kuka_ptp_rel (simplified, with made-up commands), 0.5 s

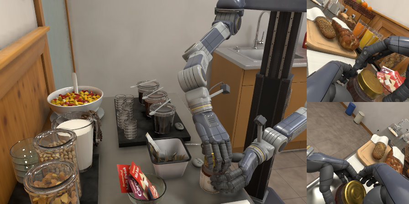R joints -2 73 -51 24 74 -61 -46, 687 9 99, -1 0 -100, 50 86 0, 70, tips 14 4 124, 22 89 126, 4 88 126, -12 89 122, -27 88 109. L joints 4 27 -29 57 21 -3 73, 687 11 56, 51 -82 -26, -85 -53 0, 61, tips 15 -7 125, 21 -83 125, 4 -84 125, -13 -84 121, -28 -80 109. Torso joints 678. Camera 1286 214 546, -75 -52 -41, -57 82 0

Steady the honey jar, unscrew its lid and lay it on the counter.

R: PTP_REL {A1 3.68, A2 -6.72, A3 -3.84, A4 20.75, A5 -29.14, A6 2.87, A7 53.27}
R: GRIP(68.6)
R: SET_thumb({thumb_x 1.1, thumb_y 1.4, thumb_z 0.4})
L: PTP_REL {A1 0.08, A2 -0.02, A3 -0.03, A4 0.19, A5 0.02, A6 -0.16, A7 -0.01}
L: GRIP(46.5)
SET_torso({t1 -0.8})
